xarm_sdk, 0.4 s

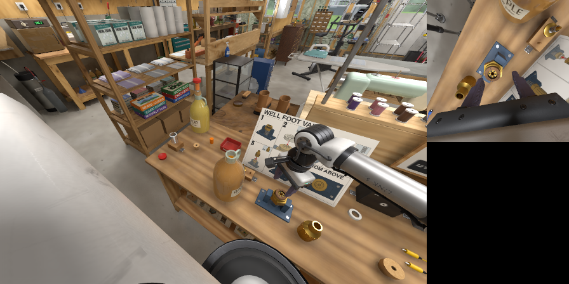R 591 -18 144, 0 0 -100, 66 75 0, 60. Base. Camera 238 45 612, 60 40 -70, 56 -83 0
arm.set_servo_cartesian([591.2, -18.3, 144.3, -179.9, -0.1, 138.9])
arm.set_gripper_position(466)
base.move(0.0, 0.0, 0.0)

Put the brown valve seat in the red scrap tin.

arm.set_servo_cartesian([583.4, -30.0, 108.6, -179.5, -0.3, 138.9])
base.move(0.0, -0.1, 0.0)
